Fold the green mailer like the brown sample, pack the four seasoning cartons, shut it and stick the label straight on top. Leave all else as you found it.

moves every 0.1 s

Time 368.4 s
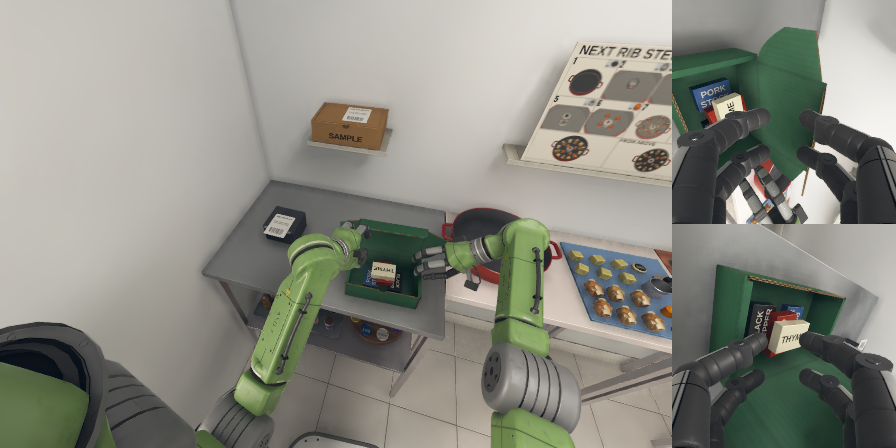C547 R563651354433572518426436481026t519479647i518521647m482521647r482475647e572607273 L515629360541566564513427567023t518520646i518480647m482480647r482520646e462632260

R524489495528474496500 L464502521464513490500
R521483498528474496500 L461503526464513488500
R517476500528473496500 L462503526466512488500e487463568
R514468502528473496500 L472503527469511488500
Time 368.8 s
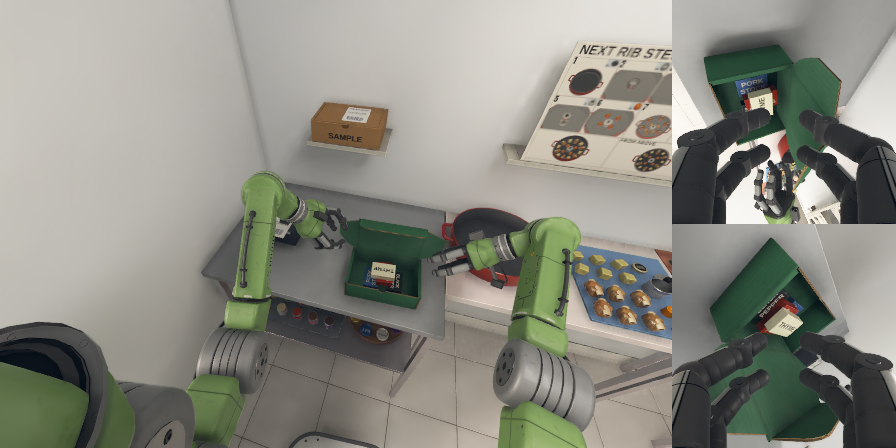C547 R571643354429568520440457433026t519479647i518521647m482521647r482478647e577607274 L500631369560578519518464592023t518520646i518480647m482480647r482520646e459618284

R514466503529472496500 L486504529473509488500
R511471509527474496500 L502503531478506489500
R508478517523478497500 L514502534481504489500
R503488525518483498500 L518501530486502490500
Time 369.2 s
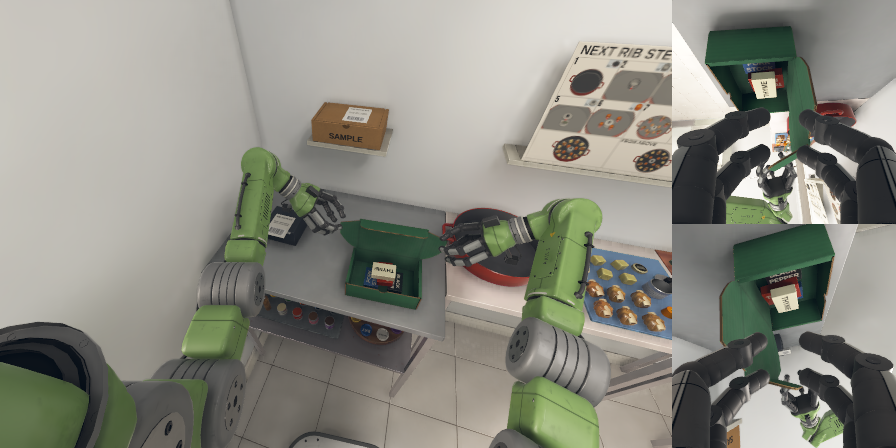C547 R576632359426564519467489406026t519479647i518521647m482521647r482478647e582602280 L502631382573567490523490597023t518520646i518480647m482480647r482520646e456602309

R499495530514487498500 L515501522490501493500
R497499528510491498500 L510502512494500496500
R496498522508494499500
R497499511505497499500
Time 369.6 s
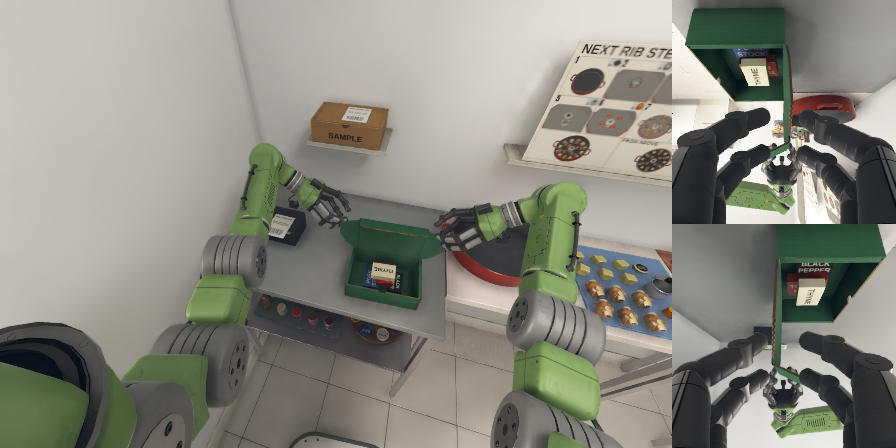C547 R574632370424562518480503402026t519479647i518521647m482521647r482478647e585598289 L505632386576563484523497597023t518520646i518480647m482480647r482520646e456595318

R498499503 L500499496501500500500
hold
hold
hold
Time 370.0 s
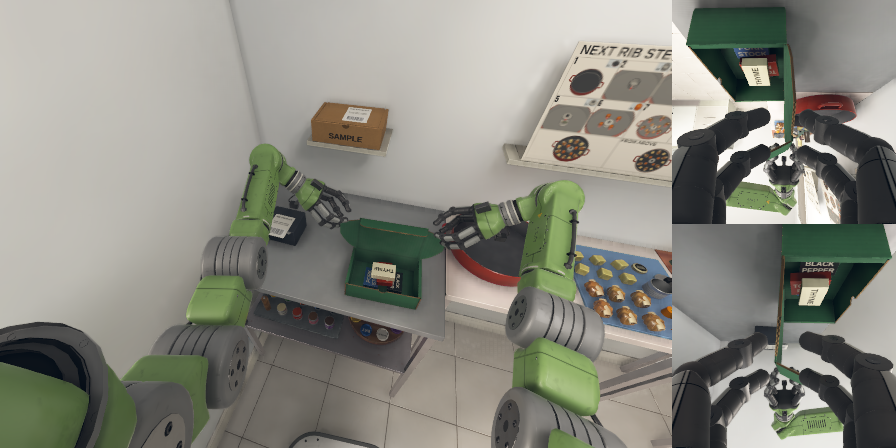C547 R574632371424563518480504402026t519479647i518521647m482521647r482478647e585598291 L505632386576563484523496597023t518520646i518480647m482480647r482520646e456596318

hold
R503501499499501500500t500501500i500499500m500499500r500502500 L504502500499500500500
R505504498498502501500 L508506500498501501500
R504513499498502501500 L509513500498501501500
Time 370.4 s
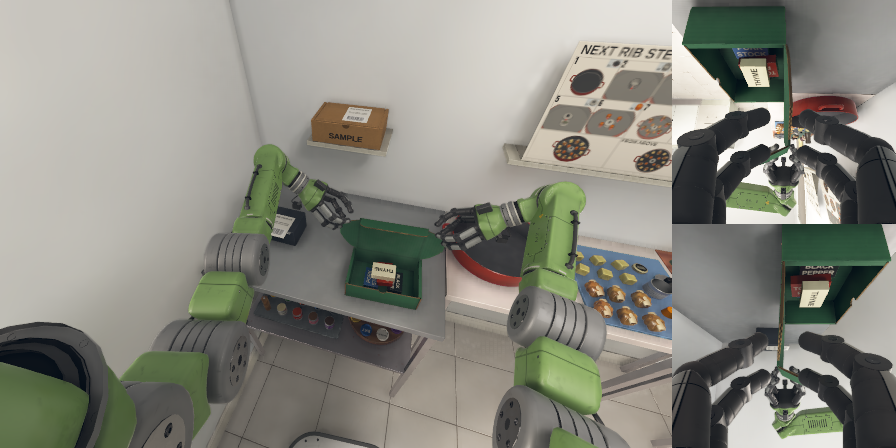C547 R576633371424563518478502402025t519480647i518520647m482521647r482480647e586598291 L508634387576563482524498597023t518520646i518480647m482480647r482520646e458595319

R502521500498502501500 L508520499
R499525500 L506526498499500500500
R496526499 L504526497
R495521499 L502520497
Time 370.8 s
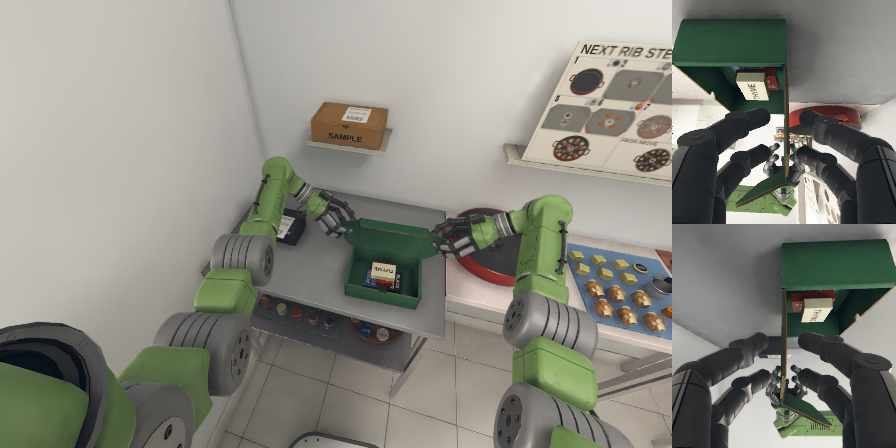C547 R575644371424562518477500403024t519480647i518520647m482520647r482480647e586602291 L510644386576563481525500597023t518520646i518480647m482480647r482520646e459597321

R496514499 L501513497
R498506498 L500505498
hold
hold
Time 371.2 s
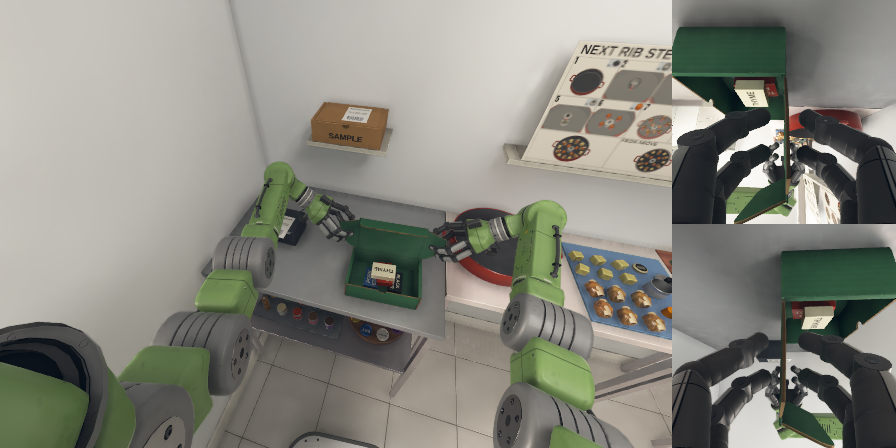C547 R575647371424562518477500403024t519480647i518520647m482520647r482480647e586604291 L510647386576563481524499597023t518520646i518480647m482480647r482520646e459599321

hold
R499499499
hold
L499499497
L499498497
L499498497
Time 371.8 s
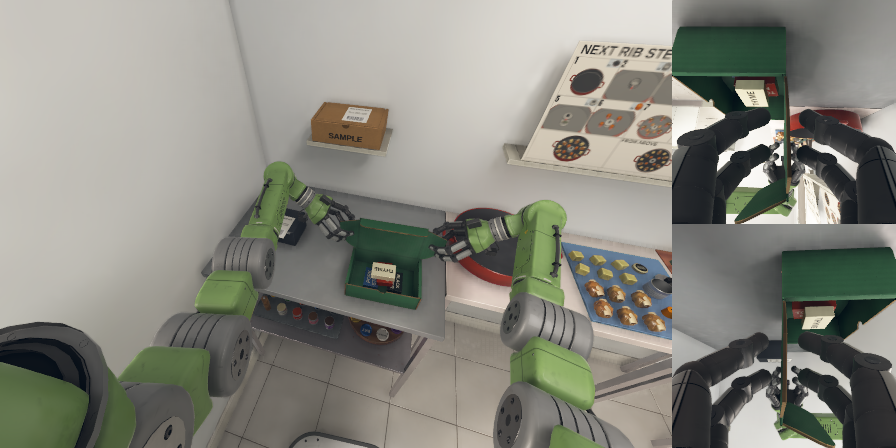C547 R575647371424562518477500403024t519480647i518520647m482520647r482480647e586604291 L510646386576563482524499597023t518520646i518480647m482480647r482520646e459599320

hold
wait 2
Rt500505500i500495500m500495500r500506500 Lt500496500i500505500m500506500r500495500
hold
Rt500505500i500495500m500495500r500506500 Lt500496500i500505500
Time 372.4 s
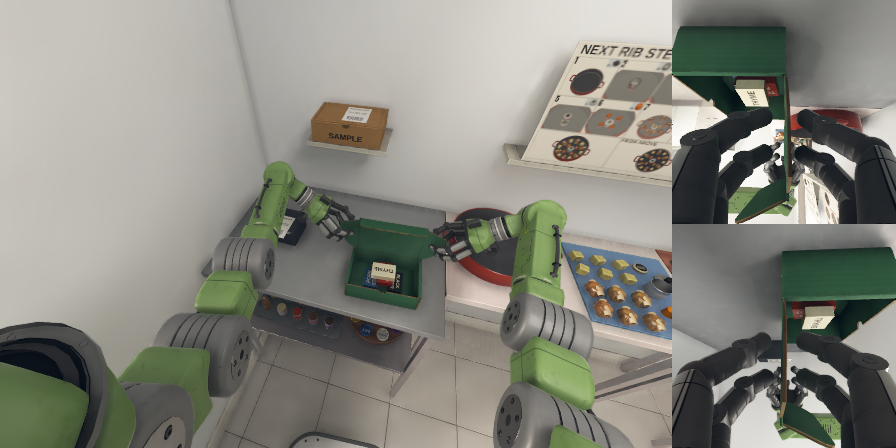C547 R575647371424562518477500403018t519483647i518517647m482517647r482484647e586604291 L510646386576563482524499597018t518517646i518483647m482484647r482517647e459599320

Rt500505500i500494500m500495500r500506500 Lt500496500i500506500m500506500r500495500
Rt500505500i500495500m500495500r500506500 Lt500496500i500505500m500506500r500495500
Rt500505500i500494500m500495500r500506500 Lt500496500i500506500m500506500r500495500
Rt500505500i500494500m500495500r500506500 Lt500496500i500506500m500506500r500495500
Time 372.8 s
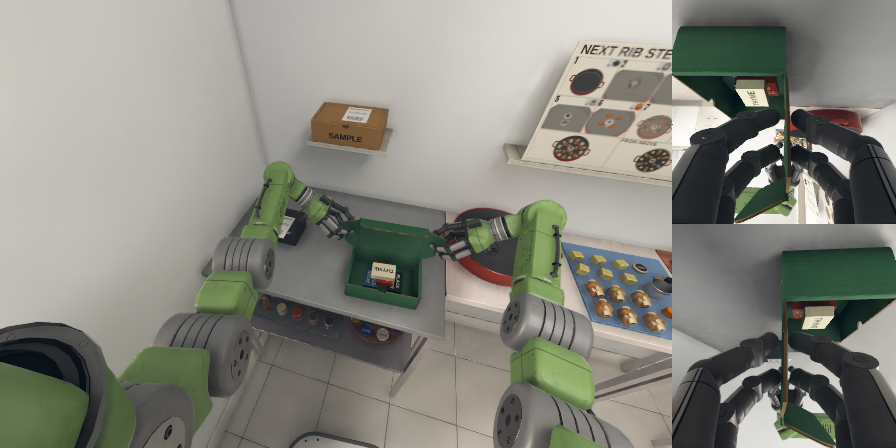C547 R575647371424562518477500403006t519489647i518511647m482512647r482490647e586604291 L510646386576563482524499597007t518512646i518489647m482490647r482512647e459599320

Rt500505500i500494500m500495500r500506500 Lt500496500i500506500m500506500r500495500
Rt500505500i500499499m500494500r500501499 Lt500496501i500505500r500495500
Rt500501500i500497499m500498500r500504499 Lt500496500i500501499m500502499r500500499
Rt500508496i500485493m500488494r500516493 Lt500496498i500508496m500509496r500492496
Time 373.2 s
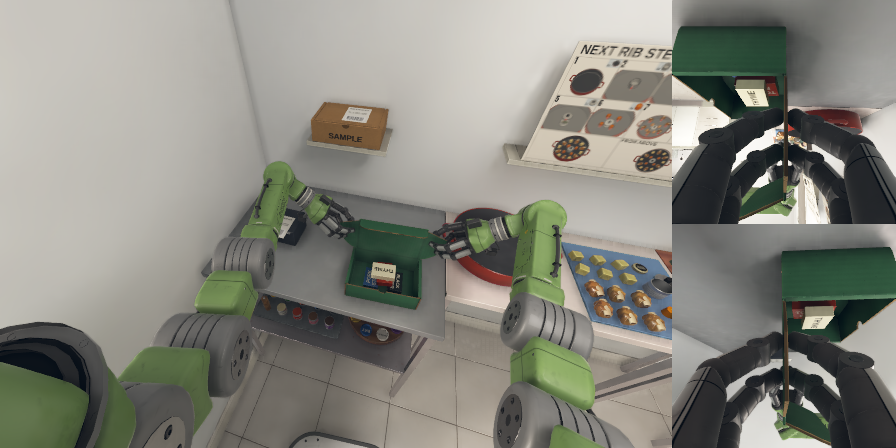C547 R575647371424562518477500403001t519493647i518510647m482508648r482492648e586604291 L510646386576563482524499597000t518509647i518493648m482493648r482510647e459599320

Rt499515491i500473485m500476486r500527485 Lt500488493i500521489m500521489r500480490
Rt499521487i500466479m500469480r500534478 Lt500481489i500531481m500531481r500470483
Ri500468480m500470481 Lt500479488i500532480m500532479r500468481
R499499497500504499500m500471481r500532479 L498499496500496500500r500469481
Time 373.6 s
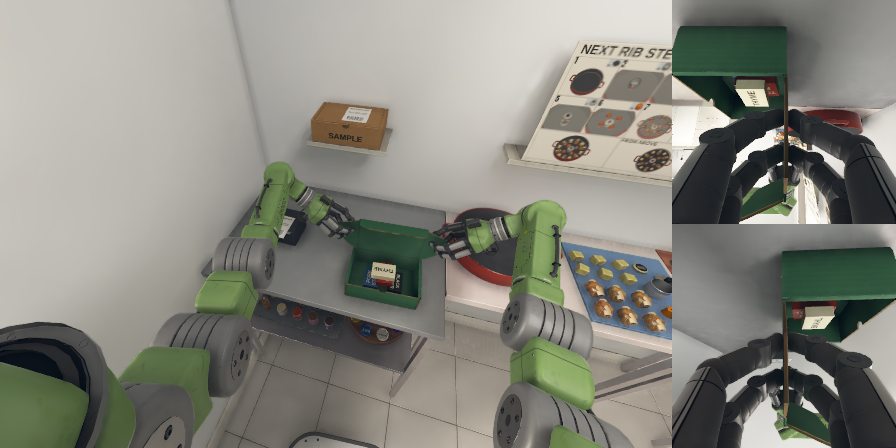C547 R575647371424562518477500403000t518495646i518508646m482507646r482494647e585604291 L510646386576563481524499597000t518508646i518495646m482495647r482508646e459599320

R498499494500511499500 L498499493500488500500
R496499490501518500500 L498499490501480500500
R495499488501524500500 L498499486501473500500
R493499488500528501500 L499499485500470499500
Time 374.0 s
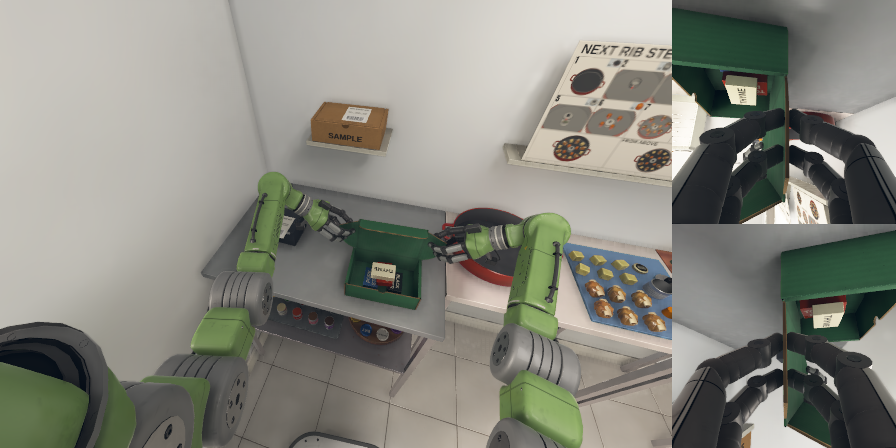C547 R574647369431563536455501411000t518495646i518507646m482507646r482494647e580615279 L510646384578563501499499600000t518508646i518495646m482495647r482508646e458612305

R492499489500529501500 L501500486500469499500
R491499490501530501500 L503500488500469499500
R491500492501530501500 L505500488500469499500i500529481
R490500493501530501500t500520488i500470482r500531480 L506500488500469499500
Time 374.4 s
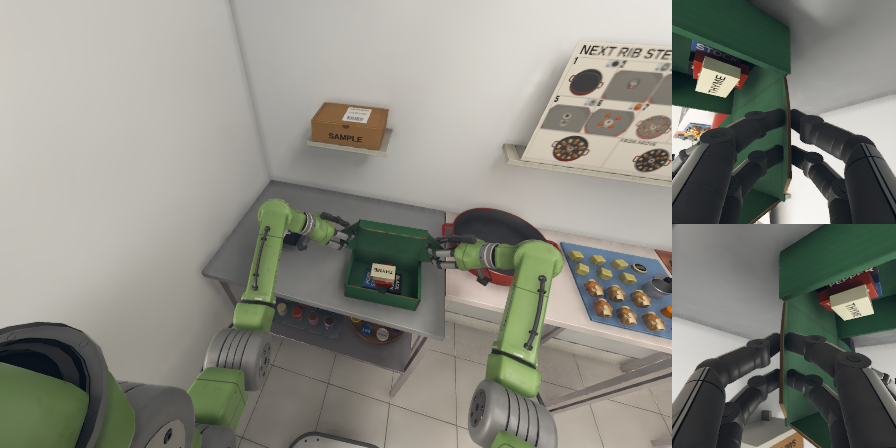C547 R572647367451563561422501437000t518494646i518506646m482507646r482494647e568627262 L511647380570563534457499590000t518508646i518495646m482495647r482508646e459625284

R489500494501530501500 L507500489501470499500
R488500494501530501500 L508500490501470499500
R487500495501530501500 L509500491501469499500
R487500497501531501500 L510500492500469499500
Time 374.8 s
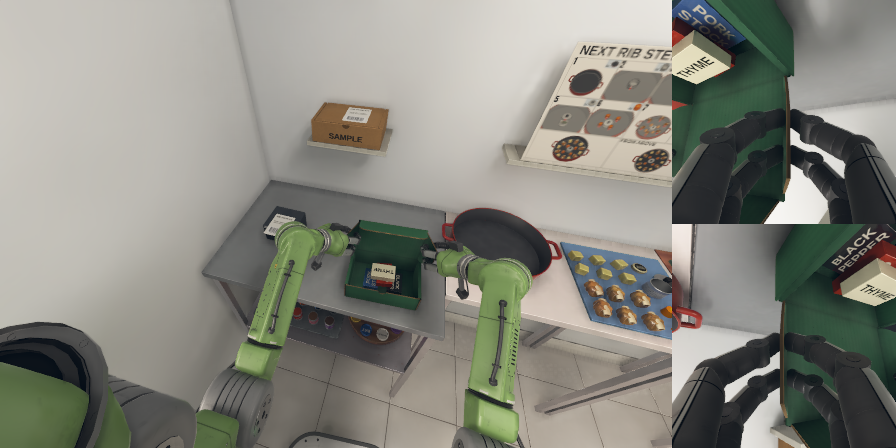C547 R569647365480562576403501474000t518494646i518506646m482507646r482494647e558632248 L513647377550562561423499564000t518508646i518495646m482495647r482508646e461629268

R487500499501531501500 L510500493501470498500
R487500500501530501500 L511500494501470498500
R487500501501530501500i500472483 L512500495501470499500
R489501500503526500500 L510501495503473498500
